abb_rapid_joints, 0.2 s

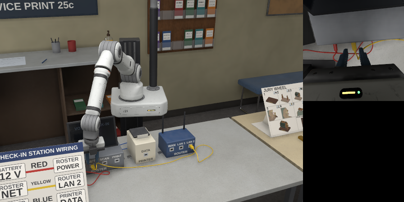R joints 18 52 85 -8 52 -28, 607 -206 96, -18 -5 -98, -26 97 0, 30. Torso joints 576. Base. Camera 1823 -50 920, -91 9 -40, 10 100 1
MoveAbsJ [18.3,52.2,84.9,-7.8,52.2,-27.9], vmax, fine, tool0;
g_MoveTo 30.1;
Set_torso [575.8];
Set_base [0.0,0.0,0.0];

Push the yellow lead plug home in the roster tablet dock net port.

MoveAbsJ [18.4,53.5,85.2,-8.0,50.7,-27.7], vmax, fine, tool0;
g_MoveTo 26.1;
Set_base [-0.1,0.0,0.0];
